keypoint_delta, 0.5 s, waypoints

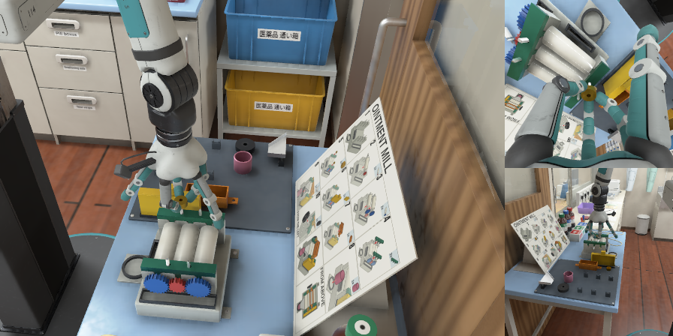R -114 633 623, 0 100 0, 34 0 94, 20, tips 0 -18 146, 100 -32 140, 10 15 146, -11 14 146, -90 -29 145. Base. Camera 776, 2 66 75, 100 -4 0

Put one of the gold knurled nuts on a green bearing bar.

R500515501506499513496499486t500509496i500499499m497494497r505492496l500500500
